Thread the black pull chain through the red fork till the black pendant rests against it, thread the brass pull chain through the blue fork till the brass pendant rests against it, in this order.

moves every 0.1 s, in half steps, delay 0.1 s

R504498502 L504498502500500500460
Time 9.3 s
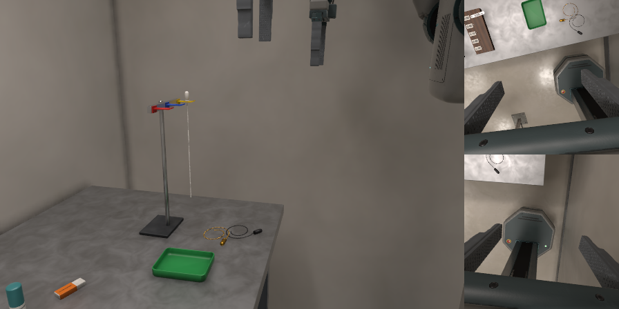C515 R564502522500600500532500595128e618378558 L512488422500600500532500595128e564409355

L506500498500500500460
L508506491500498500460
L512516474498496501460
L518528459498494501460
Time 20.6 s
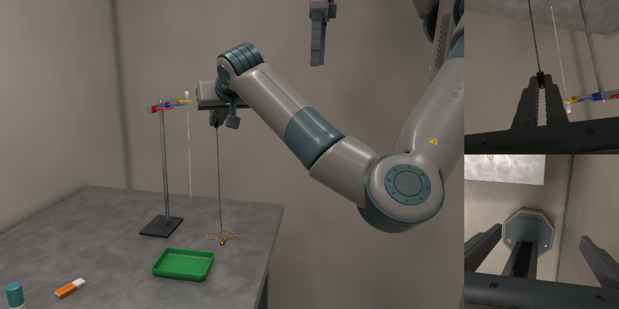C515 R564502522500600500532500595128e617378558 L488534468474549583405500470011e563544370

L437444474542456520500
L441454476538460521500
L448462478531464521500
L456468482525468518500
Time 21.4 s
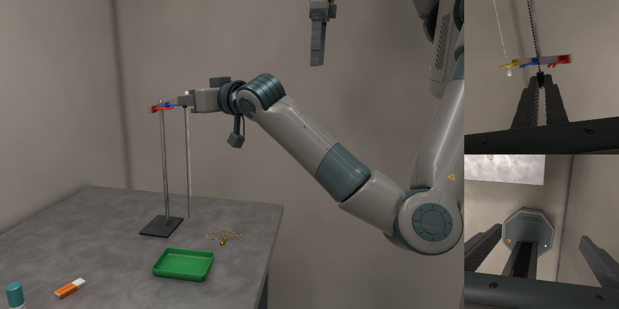C515 R564502522500600500532500595128e617378558 L470520460435509576424500435011e579561381

L496496498504496505500
L500496500501498502500
hold
hold
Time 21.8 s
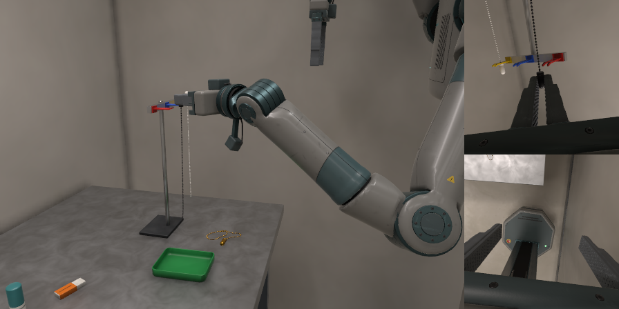C515 R564502522500600500532500595128e617378558 L469520460433506574426500433011e580562383

hold
hold
hold
L505496503
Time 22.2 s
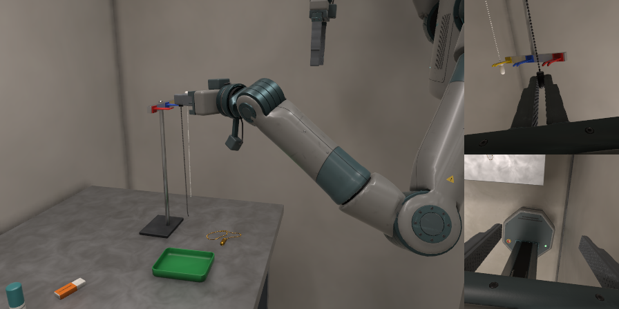C515 R564502522500600500532500595128e617378558 L469520460433506574426500433011e580562384

hold
hold
hold
L503498503
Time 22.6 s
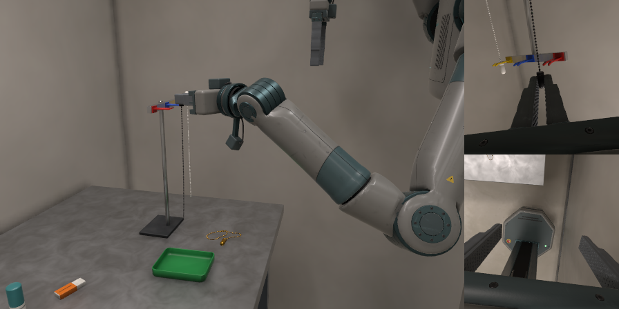C515 R564502522500600500532500595128e617378558 L469520460433506574426500433011e580563384

hold
hold
hold
hold
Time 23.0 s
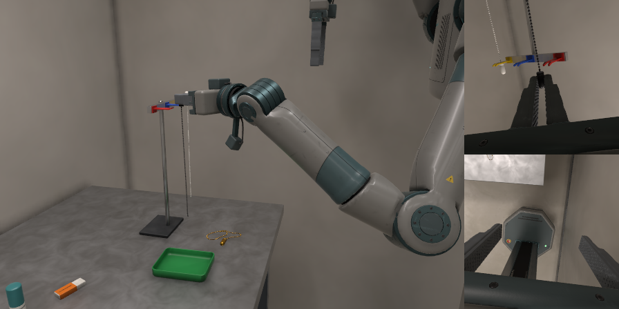C515 R564502522500600500532500595128e617378558 L469520460433506574426500433011e580563384

hold
hold
hold
hold
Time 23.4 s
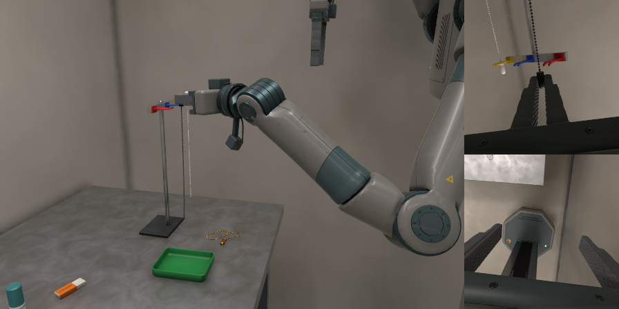C515 R564502522500600500532500595128e617378558 L469520460433506574426500433011e580563384

hold
hold
hold
hold
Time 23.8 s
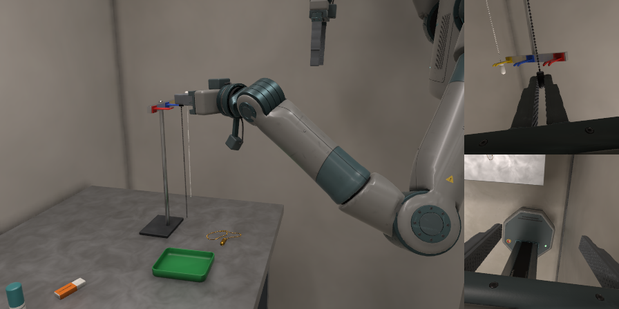C515 R564502522500600500532500595128e617378558 L469520460433506574426500433011e580563384

hold
hold
hold
hold
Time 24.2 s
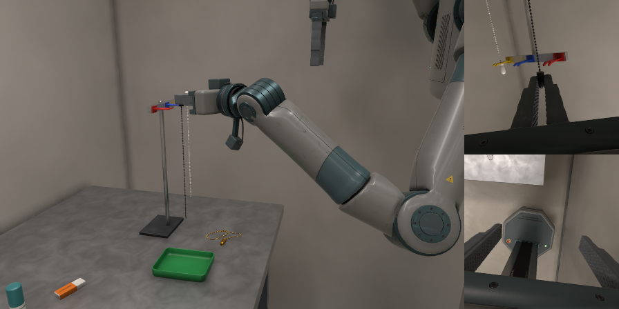C515 R564502522500600500532500595128e617378558 L469520460433506574426500433011e580563384

hold
L500498503
L495496507
L489496509
L485496510501498502500
L480496511
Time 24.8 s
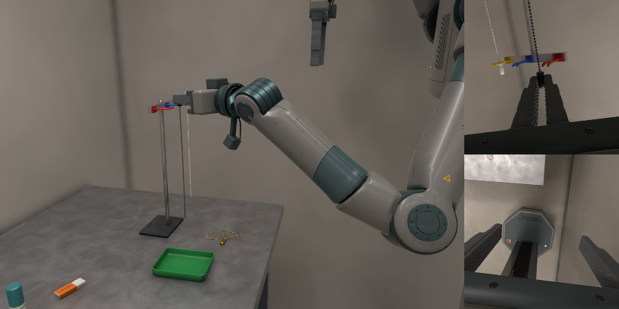C515 R564502522500600500532500595128e617378558 L468520461433506574426500433011e579562385

L478498511
L476496509
L475498508
L477498506
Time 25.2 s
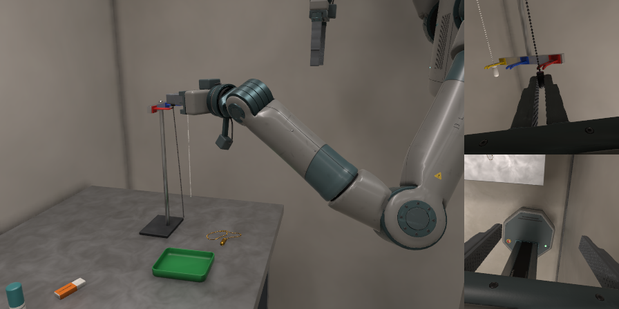C515 R564502522500600500532500595128e617378558 L463520463432505574426500432011e576562387

L479502507
L485504507
L489504506
L495504504
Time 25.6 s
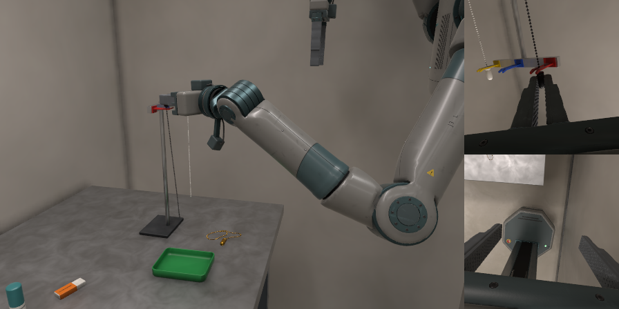C515 R564502522500600500532500595128e617378558 L459520464432505574426500432011e573560388

L498502501
hold
hold
hold
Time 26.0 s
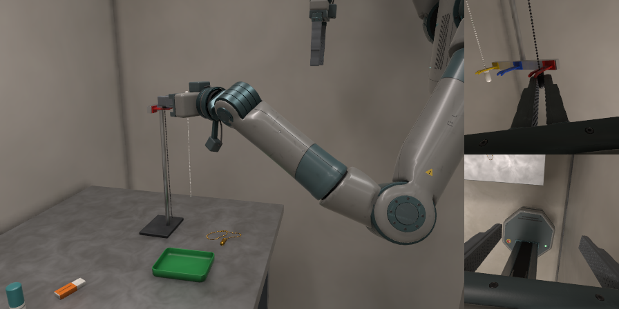C515 R564502522500600500532500595128e617378558 L458521464432505574426500432011e573560389

hold
L504498502
hold
hold
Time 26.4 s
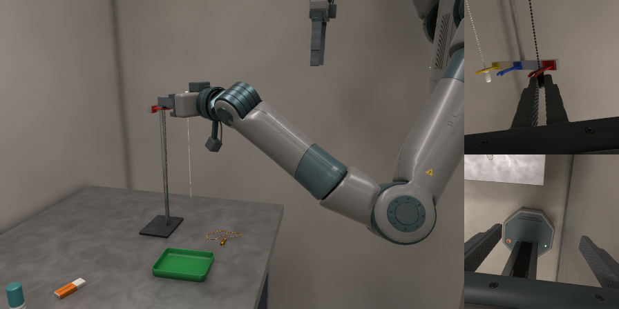C515 R564502522500600500532500595128e617378558 L458521464432505573426500432011e573560389

hold
hold
hold
hold
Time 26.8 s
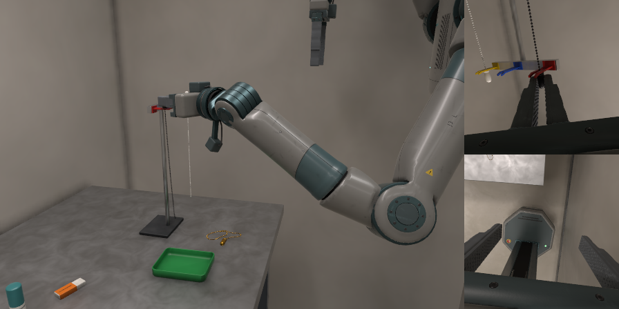C515 R564502522500600500532500595128e617378558 L458521464432505573426500432011e573560389

hold
hold
hold
hold
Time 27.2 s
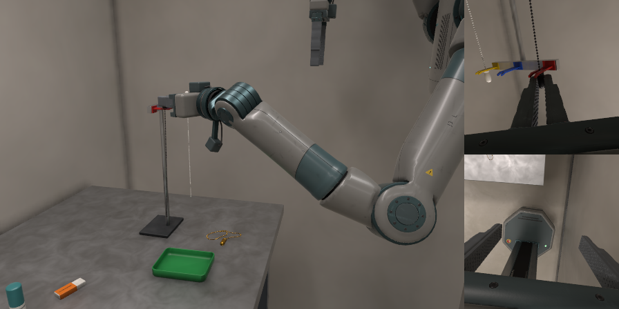C515 R564502522500600500532500595128e617378558 L458521464432505573426500432011e573560389

hold
hold
hold
L501498502500500500513
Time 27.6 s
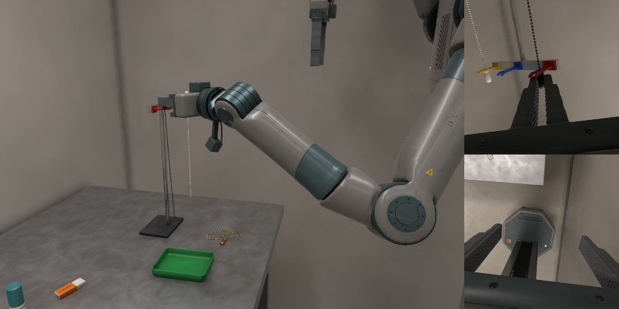C515 R564502522500600500532500595128e617378558 L458521464432505573426500432011e573560389

hold
hold
hold
hold
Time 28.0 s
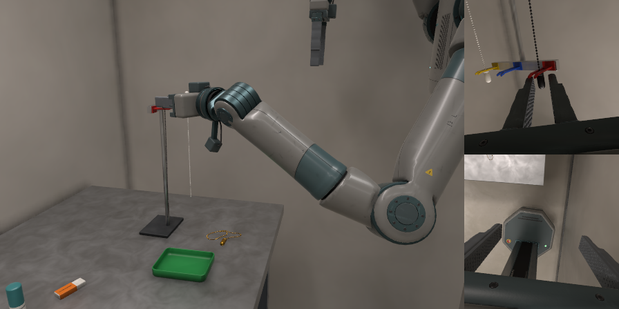C515 R564502522500600500532500595128e617378558 L458521464432505574426500432024e573560389

L507496499
L509494495
L514492491
L518488485
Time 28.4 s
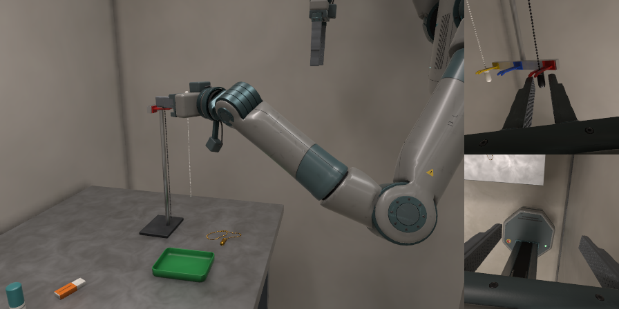C515 R564502522500600500532500595128e617378558 L459521463432505573426500432024e573560388

L532486479
L544484474500500500506
L552488475
L556490480
